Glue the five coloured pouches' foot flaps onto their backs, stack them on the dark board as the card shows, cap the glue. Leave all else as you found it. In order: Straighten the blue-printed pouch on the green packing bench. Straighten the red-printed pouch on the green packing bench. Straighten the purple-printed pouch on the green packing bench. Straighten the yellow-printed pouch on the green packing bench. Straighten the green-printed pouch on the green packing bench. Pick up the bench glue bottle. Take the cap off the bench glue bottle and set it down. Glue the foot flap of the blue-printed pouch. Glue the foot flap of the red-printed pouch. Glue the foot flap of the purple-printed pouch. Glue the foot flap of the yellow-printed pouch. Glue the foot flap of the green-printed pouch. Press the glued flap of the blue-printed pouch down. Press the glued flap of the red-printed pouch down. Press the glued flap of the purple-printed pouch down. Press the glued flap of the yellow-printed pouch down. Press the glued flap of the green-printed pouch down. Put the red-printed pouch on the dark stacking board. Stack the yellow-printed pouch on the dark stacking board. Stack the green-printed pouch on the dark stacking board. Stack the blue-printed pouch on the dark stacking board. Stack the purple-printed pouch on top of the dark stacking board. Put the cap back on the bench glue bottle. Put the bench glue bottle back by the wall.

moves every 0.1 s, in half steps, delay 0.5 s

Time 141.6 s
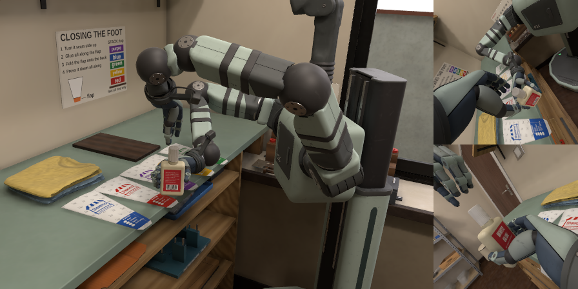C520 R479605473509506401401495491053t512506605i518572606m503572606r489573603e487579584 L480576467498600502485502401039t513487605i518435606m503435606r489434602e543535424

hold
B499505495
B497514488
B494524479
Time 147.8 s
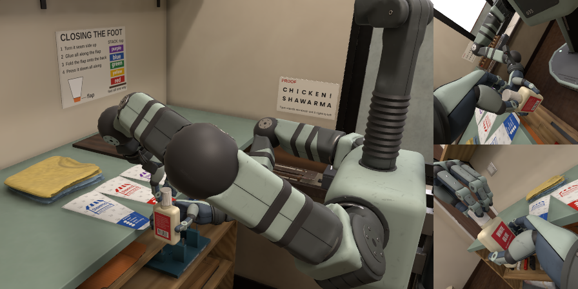C520 R480615439452503413412498548053t513506605i517572606m503572605r490572602e543590526 L480598438501600506435505425020t513477605i518444606m503444606r489444602e503545360

hold
Lt502475489
hold
hold
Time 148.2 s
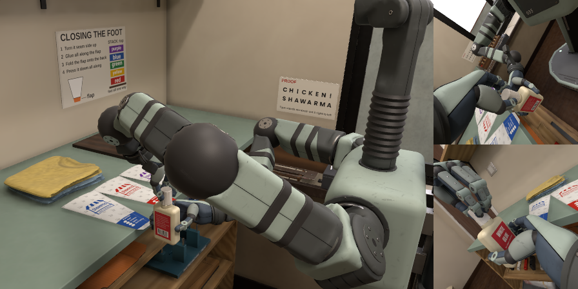C520 R480615439452503413413498548053t513506605i517572606m503572605r490572602e543590526 L480598438501600506435505425016t513473604i518444605m503445605r489450602e503545360

hold
L504498500
hold
Rt499514499i501495500r499497500 L504496500
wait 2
Rt499511500i500496500m500496500r500498500
Rt500504500i500499500m500499500r500499500
Rt500499500i500501500m500501500r501500500
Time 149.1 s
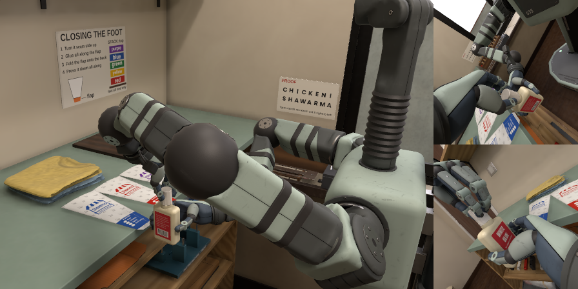C520 R480615439452503413412498548053t513506605i517572606m503572605r490572602e543590526 L481598438501600506435505425016t513473604i517445605m503445605r489451602e503545360

Rr500501500
Ri500501500m500501500r500501500
Rt500499500i500501500m500501500r500502500 Lt501475489
Rt500497500i500503500m500503500r500503500
Rt500493500i500507500m500507500r500508500
Rt500493500i500508500m500508500r500509500
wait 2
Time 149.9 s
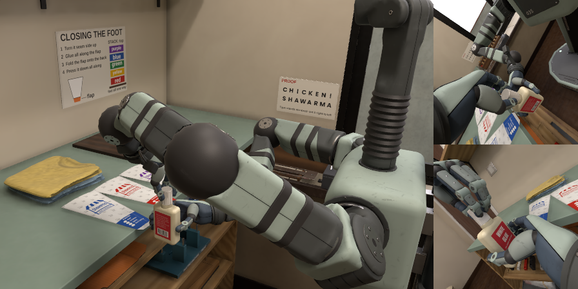C520 R480615439452503413412498548057t513504605i518574606m503574605r489573602e543590526 L481598438501600506435505425016t513473604i517444605m503445605r489451602e503545360

hold
L502498500500508500500
L504498500500544502500
L504500502501582506500
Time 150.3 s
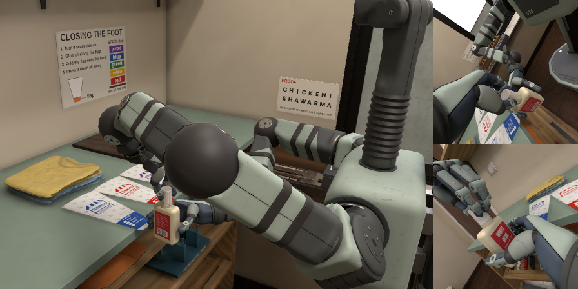C520 R480615439452503413412498548071t513497605i518581606m503581606r489582602e543590526 L481598438501600506435505425016t512473604i517445605m503445605r489451602e503545360

L504498504501600508500
R504500502 L504498504501604508500
L504498502499604506500
L504498500499604506500e529488601
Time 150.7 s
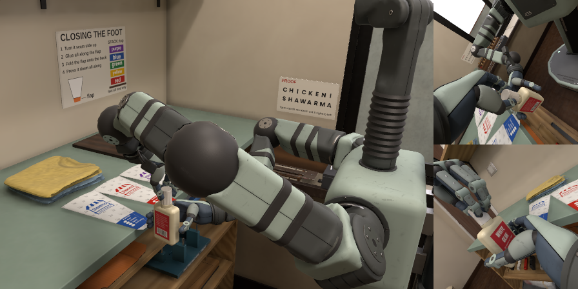C520 R480615439452503413412498548073t513496605i518583606m503582605r489583602e543590526 L481598438502600506430505429016t511473604i517445605m503445605r489451602e503545361

L502498498501604508500e526494583
L502498496501598508500e526498569
L504498498500562504500
L504498500
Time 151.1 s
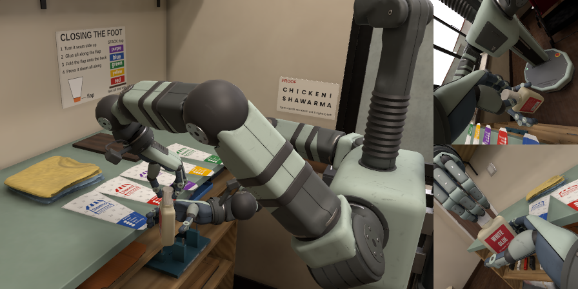C520 R480615439452503413413498548073t513496605i518583606m503582605r489583602e543591526 L481598438501600506400502495016t511473604i517445605m503445605r489451602e506536383

hold
hold
hold
Rt500501500m500499500r500498500
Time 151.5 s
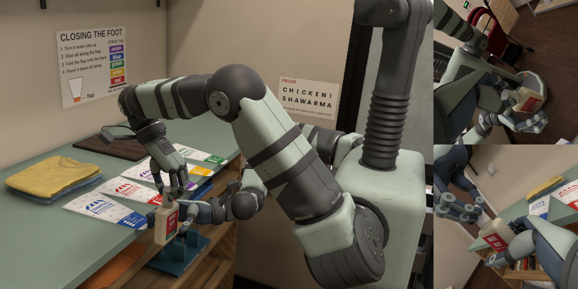C520 R480615439452503413412498548073t513496605i518583606m503582605r489583602e543591526 L481598438501600505422497563016t511473604i517445605m503445605r489451602e513534402

Rt500505500i500496500m500495500r500495500
Rr500495500
Rt499504500m500495500r500495500
Rt499504500i500497500m500495500r500495500
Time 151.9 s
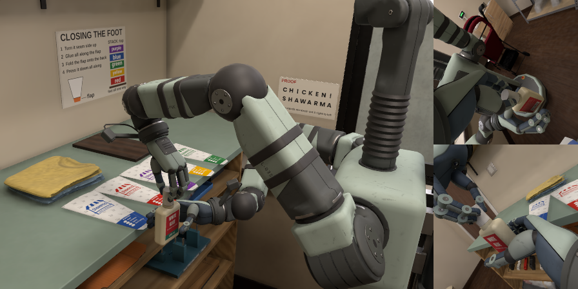C520 R480615439452503413412498548073t513496605i518583606m503582605r489583602e543591526 L481598438502600505424498565016t511473604i517445605m503445605r489451602e514534404

Rt500504500i500497500m500495500r500495500 Lt504475489i500519493
Rt500504500m500495500r500495500
Rt500504500i500497500m500495500r500495500
Rt500504500i500497500m500495500r500495500
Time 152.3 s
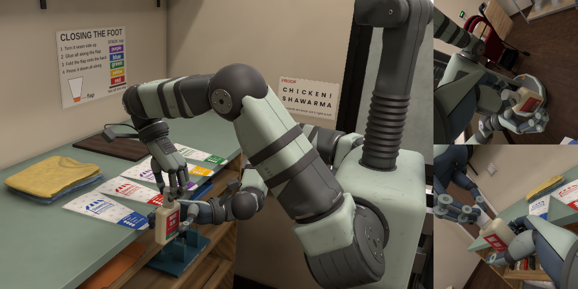C520 R480615439452503413412498548065t513501605i518579606m503578605r489579602e543591526 L481598438502600505424498565016t511473604i517445605m503445605r489451602e514534404

Rt500504500i500497500m500495500r500495500
Rt500504500i500497500m500495500r500495500
Rt500504500i500497500m500495500r500495500
Rt500504500i500497500m500495500r500495500
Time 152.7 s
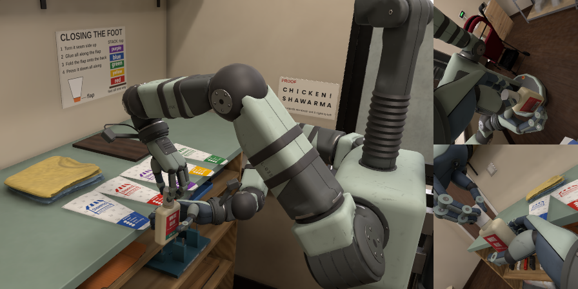C520 R480615439452503413412498548056t513505605i518576606m503572605r489572602e543591526 L481598438502600505424498565015t511473604i520446605m503445605r489451602e514534404

Rt500504500i500496500m500495500r500495500 Lt505475489m501511496
Rt500504500m500495500r500495500
Rt500504500i500496500m500494500r500495500
Rt500504500i500495500m500495500r500495500
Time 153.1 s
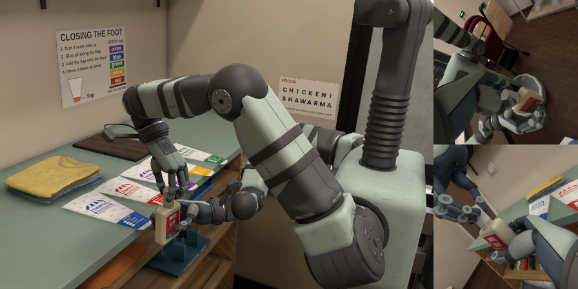C520 R480615439452503413412498548047t513509605i518572606m503566605r489566602e543591526 L481598438502600505424498565015t511473604i520447605m503445605r489451602e514534404

Rt500505500i500494500m500494500r500495500
Rt500505500i500494500m500499500r500495500
Rt500502500i500493500r500495500
Rt500500499i500493499m500501499r500500499
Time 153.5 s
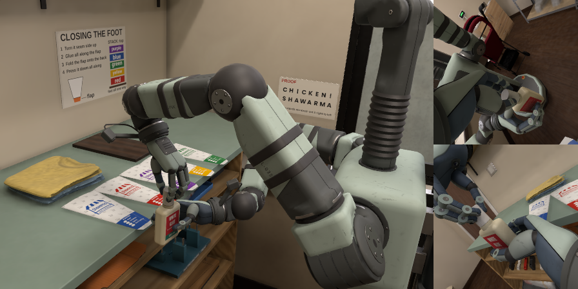C520 R480615439452503413412498548037t513514605i518568606m503560606r490560602e543591526 L481598438502600505424498565015t512473604i520447605m503445605r489451602e514534404

Ri500493499r500500499
Rt500501500i500494500 Lt505475489
Ri500501500
Rt501513498i499495498m500497499
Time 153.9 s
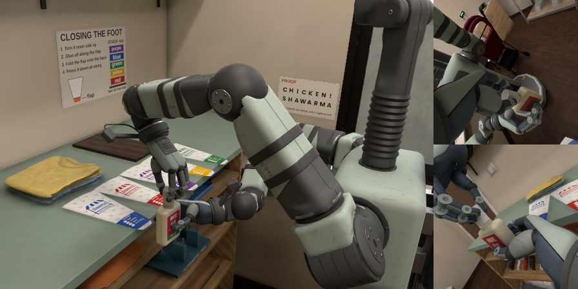C520 R480615439452503413412498548028t513517605i518561606m503556606r489555603e543591526 L481598438502600505424498565015t512473604i520447605m503445605r489451602e514534404

Rt502525493i499489496m500493498r500498500
Rt503531489i499483494m500491497r501496499
Rt503529489r501495499
Rt503530489i500482494m501490497
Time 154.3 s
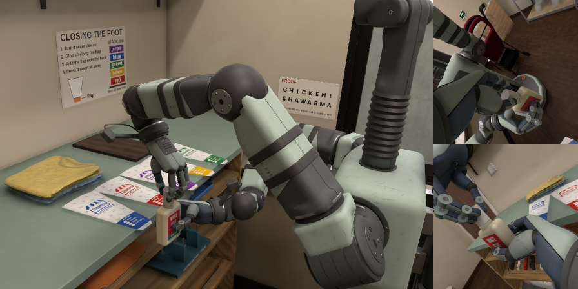C520 R480615439452503413412498548027t513516605i518555606m503557605r489556602e543591526 L481598438502600505424498565015t513473604i520447605m503446605r489451602e514534404

Lt503476490m501509496
Rr500495498
Rt503530488
hold
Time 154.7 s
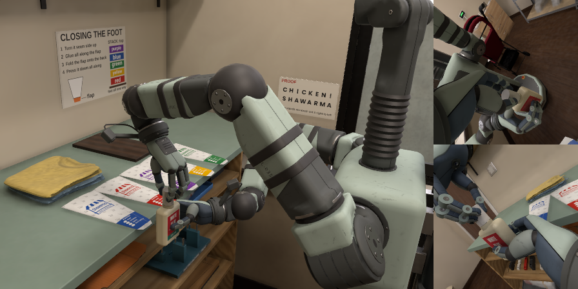C520 R480615439452503412412498548022t513520604i517555605m503555605r490556602e543591526 L481598438502600505424498565015t514473604i520447605m503446605r489451602e514534404

R502498498
R504498496
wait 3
R501496506510500501500 L502498498512500501500
R501494514522500502500 L501500494524500502500
R503492514528500503500 L503500492530500505500e501490466
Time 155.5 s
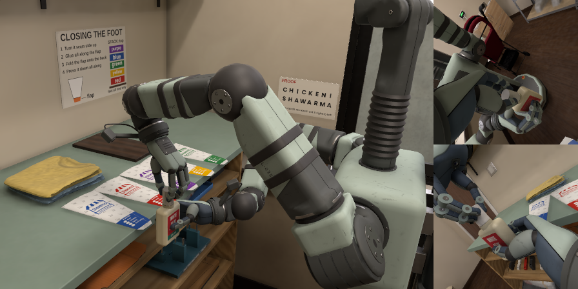C520 R480615439452503413412498548022t513520604i519554605m504555605r490555602e543591526 L481598438502600505424498565015t514474604i520447605m503446605r489451602e514534404

R501492514530498503500 L503500494530500505500e501490466
R501492514528498503500 L503500494528500503500t503475489i496518492
R501490514526500502500 L500500496526494500500
R501492510518500502500 L500500496517460488500
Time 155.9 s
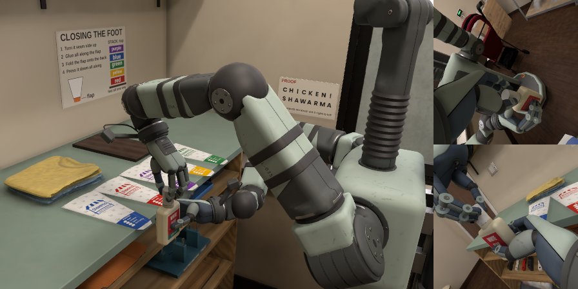C520 R480615440452507413413495548022t513520604i519554605m504555605r490555602e543589526 L481598438501599511424494565015t514474604i520447605m503446605r489451602e514533403

L502500496509424471500i500517494m502510496
L498500496504408462500
R502500496 L500498498504406462500t498489495i502504499m500507498r501503499
Rt498529489i498480492m500490496r500498500 L502496500503406464500t498494498i502504499m499502500
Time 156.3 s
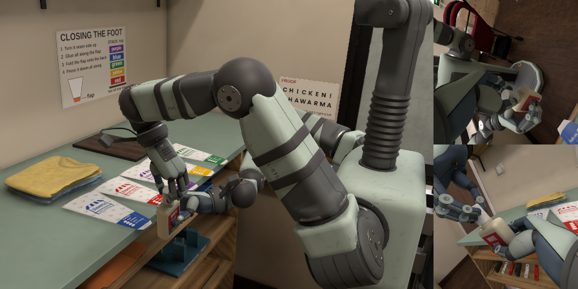C520 R480614443452525416412484545022t513520604i519554605m504555605r490555602e546579529 L481598438499595532424479561015t514474604i517446605m503446605r489451602e516530396

L504496500501406464500t498495498r500502499
L502498498502406462500t497511504i500495502m500497502r499497500e503536404
Rt495527489i500478491r500498500 L500498498504404462500m500496502r499496501
L500498498504406462500m500496502r500496501
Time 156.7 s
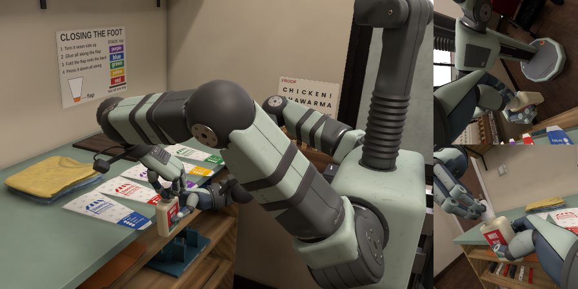C520 R479614444452529417412481544021t517521604i519556606m504555605r490553601e547575529 L481598437499593537401495510000t517461600i516454603m504452603r489451602e508535378

L502498500503416466500
Rt494527489r501497500 L502498502502454482500t498503501r501500500
L500498502m500502500r500501500
Lm500503500
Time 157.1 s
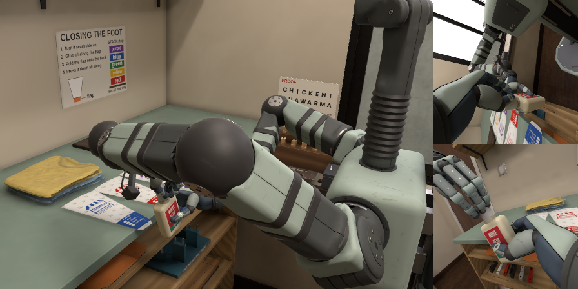C520 R480614444452529417412481544021t518522604i517557606m503554605r490552601e547575529 L481598438499593536420521443002t514466602i518452604m504450604r489450602e507542357

R502498500500500500500t493528489r500496499 L502500500500500500500m500504499
L504498500t497501500
R504496500 Lt497500500m500504498
Lm500504498
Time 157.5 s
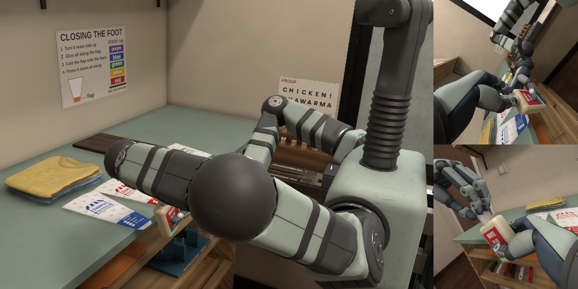C520 R480614444452529417412481544021t517521604i519556606m504554605r490552602e547575529 L481598437499593537460534415012t514472604i517449605m504446606r490448603e512547343

Lm499504498
Lt497501499i500498500m499502498r500498500
Lt497505499i500495500m500498498r500495500
Rt493528489i498479492 Lt497509499i500492500m500493499r500492500
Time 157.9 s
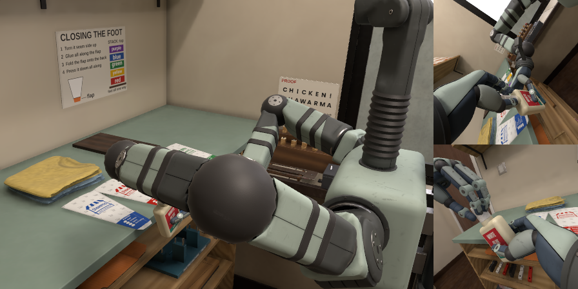C520 R480614444452530418412482545021t516521604i519556606m504554605r490552602e547574529 L481598437500593537461534414013t513474605i517449605m504447606r489448603e512547343

Lt498513499i500490500m500490499r500491500
Rt496530488i498483493r501494498 Lt500513500i500488501m500487500r500490500
Lt502510500i500489500m500488501r500490500
Rt504532489i498487495m500491496r501491497 Lt502505500m501493501r500492500
hold
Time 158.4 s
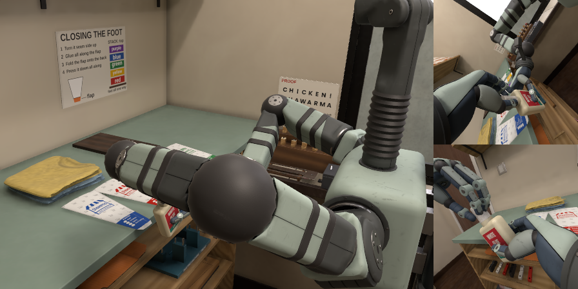C520 R480614444452530418412482545021t516521604i519556606m504554605r490552602e547574529 L481598437500593537461534414016t512476605i517447605m503447605r489447603e512547343

Rt506532489 Lt501500500i500499500
hold
Rt506532489r500492497 L504496498
L503480492
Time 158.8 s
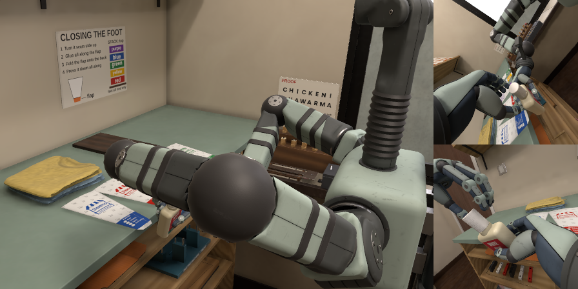C520 R480614444452530417412481544022t506518604i519551604m504554605r490556603e547575529 L481598437499593537461534414045t511490604i517433606m503433605r489435603e512547343

L503462486
Rt505533488m501492497r501494498 L504454482
L503456484500506502500
L503472490499538516500
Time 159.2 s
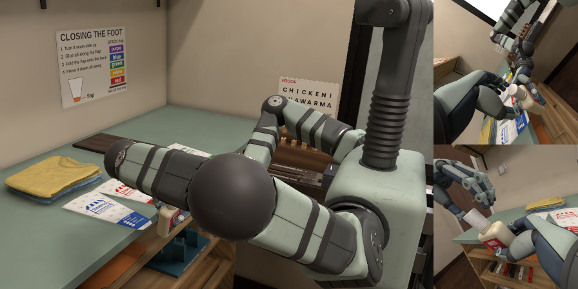C520 R480614444452530417412481544022t508518604i518552605m503554605r490555603e547575529 L481598437499593537461534415049t513492604i517430605m504430605r489430603e512547343

L504490498497572530500
L502500504499588536500
Rt505532488 L502500504499592536500
L504498500499592536500
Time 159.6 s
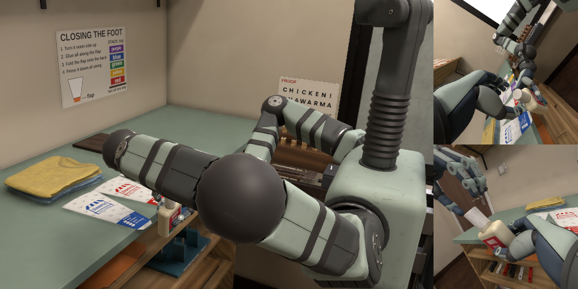C520 R480614444452530417412481544022t510518604i517552605m503554605r489554602e547575529 L481591435499593537460534415049t513491604i517430605m504430605r489430603e514546341

L506498501498592538500
L506500501496592538500
L504500502496590538500
L504500502499590536500
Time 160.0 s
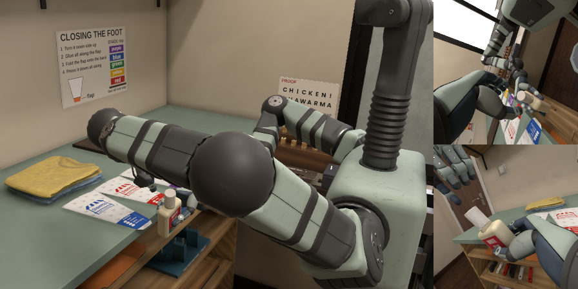C520 R480614444452530418412481544022t510518604i517552605m504554605r490554602e547575529 L481588434499593537422522441049t513491604i517430605m504430605r489430603e510542350

L504498500499584534500
L502498498498554522500
hold
L502500498
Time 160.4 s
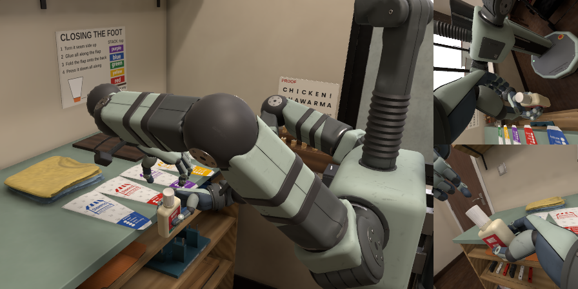C520 R480614444452530417412481544022t512518604i518553605m504554605r490554602e547575529 L481588433499593537400496506049t513491604i517430605m504430605r489430603e508536369

hold
Rt505532488i499485494
hold
L504506502
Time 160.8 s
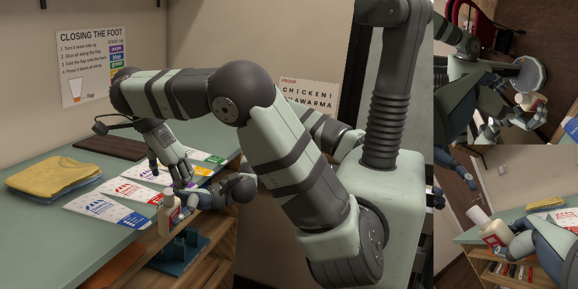C520 R480614444452529417412481544022t512518604i518553605m504554605r490554602e547575529 L481588434499593537423476559049t513491604i517430605m504430605r489430603e515529385

L503520508
L503528512498500502500
Rt501531489i500483494m500492497 L503530514
L505530513498498502500
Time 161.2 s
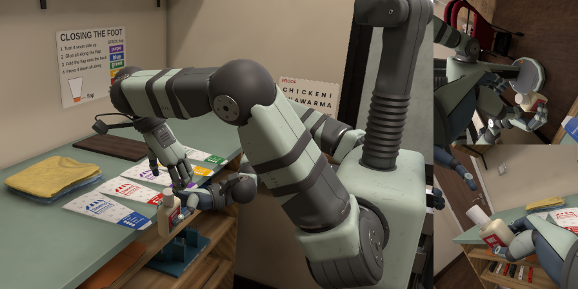C520 R480614444452530417412481544022t512519604i517553605m504554605r490554602e547575529 L481588434499593537423476559049t513491604i517430605m504430605r489430603e515529385

L505532513
L503524508498500500500
L502512502498500500500
Rt500530488i501482493
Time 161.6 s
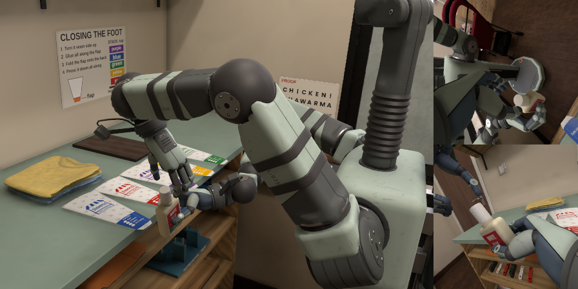C520 R480614444452530417412481544022t515519604i516554605m504553605r490552602e547575529 L481592435499593536423476559049t513491604i517430605m504430605r489430603e515529388

hold
Lt500496500i500504500m500503500r500504500
L502498500t500492500i500507500m500507500r500507500
Lt500489500i500510500m500510500r500510500
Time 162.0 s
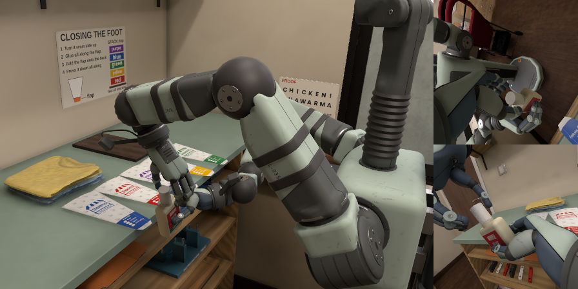C520 R480614444452529417412481544022t515520605i516555605m504554605r490552602e547575529 L482598438498594535423477559049t513491604i517430605m504430605r489430603e515530394

Rt499531488 Lt500489500i500511500m500511500r500511499
Lt500490500i500511500m500511500r500511499
Lt500491500i500505500m500505500r500506500
Lt500504500i500505500m500505500r500505500
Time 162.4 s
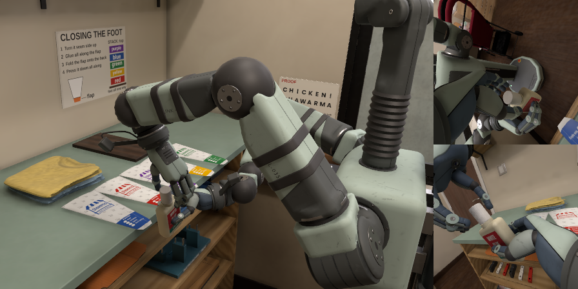C520 R480614444452529417412481544022t514519605i518554605m504554605r490553602e547575529 L482599438498594535423477559048t513491604i517431605m504431605r489431603e515530394

Lt500496499i500504499m500501499r500504500
Lt502484495i500511497m500504498r500504500
Lt503471489i500515494m500506497
Rt502531488i499484494r500495498 Lt504472488i499516493m500506497
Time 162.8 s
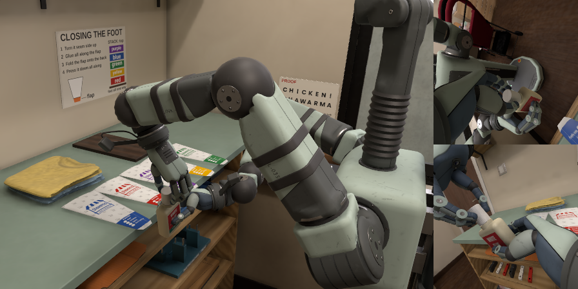C520 R480614444452529417412481544022t513519605i518554605m504554605r490554602e547575529 L482599438498594535423477559023t513479604i517443605m504443605r489444602e515530394

Lt504472488i499519492m500508497r500501500
Li498520492r500502500
Lt504477491i498519494
Lt503482494i498516495m500505499
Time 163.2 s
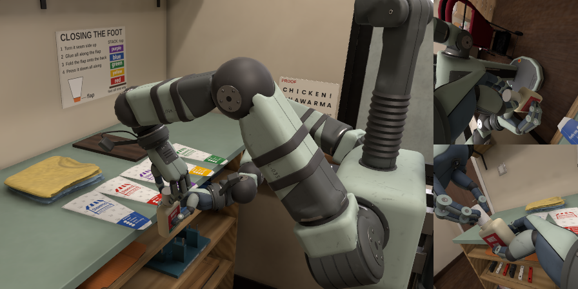C520 R480614444452529417412481544022t512519605i518554605m504554605r490554602e547575529 L482599438498594535423477559018t512477604i518446606m504447604r489449602e515530394

hold
L504498498500492498500t504477491i500518493m501506497
L502498498501456484500t504482494i500514495m501505498
L502500498503420470500m500504498
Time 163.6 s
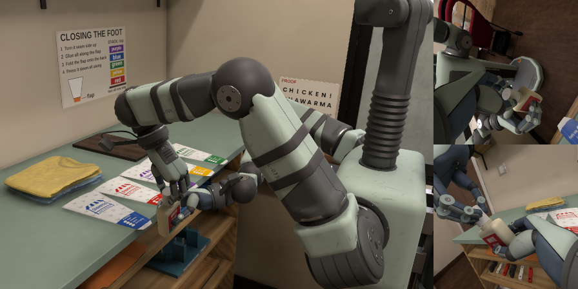C520 R480614444452530417412481544022t512519604i517554605m504554605r490554602e547575529 L482599438498594535423477559015t512474604i519445605m503448604r489451602e515530394

L498500496504402462500t506479493i499515495m500506498
L500498496503404464500t508476491i498516494m500508497
L502498498502440478500t509474489i498518493
L504496500501478492500t510477490m500503499
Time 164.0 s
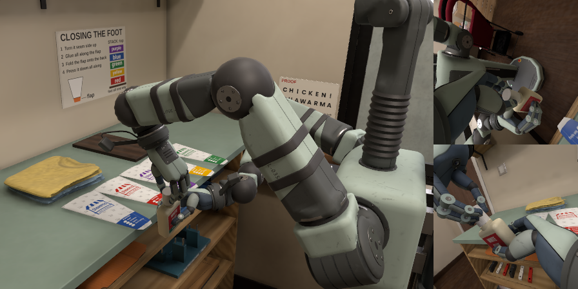C520 R480614444452529417412481544022t512519604i517554605m504554605r490554602e547575529 L482599438498594534421477557016t512475604i517446606m503449605r489452602e515530394

Rt504531488m500491496 Lt510479492i499517494m500499500
Lt502491497i500508498m500502500r500503500
Lt501495499i500507498m500502500
Lt501504502i500499500m500494502r500495501
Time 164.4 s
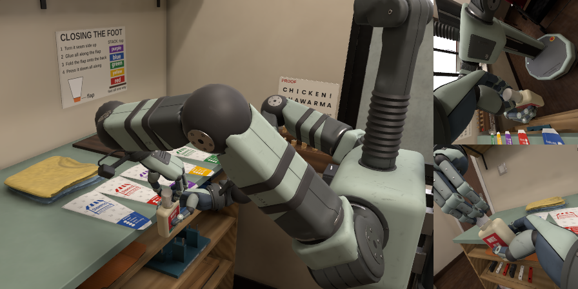C520 R480614444452530417412481544022t511519604i517554605m504554605r490555602e547575529 L481599438498594534400499497012t508474603i518446605m503451604r489452602e506537374

Rt506531488r500495499 Lt500523505i500482502m500481503r500484502
Lt500534505i500473503m500471502r500474500
Lt501534503i500475502
Lt502529499i500484499m500486499
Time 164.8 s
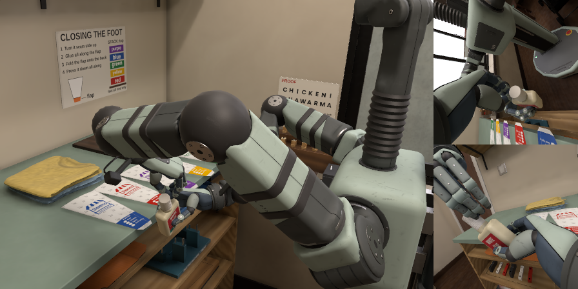C520 R480614444452530418412481544022t511519604i517553605m503554605r490555602e547575529 L482598438498594534401503487000t513460599i517454603m503454603r489453602e506538371

Lt501516498r500492499
Lt500503499m500498500
L502500500500506504500t499496501
Rt501531488m500492497r501496499 L504500500501542516500
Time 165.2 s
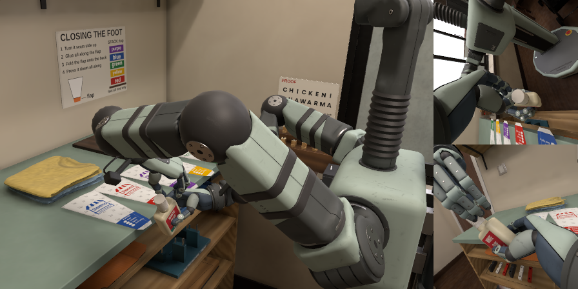C520 R480614444452530418412481544022t513519605i517554605m503554604r489553602e547574529 L482598438498594534401503487025t512476604i517440606m503437606r489439604e506537371

L504498500499582530500
L504498502496600538500e537466602
L504498502496594538500
L504496500498558524500
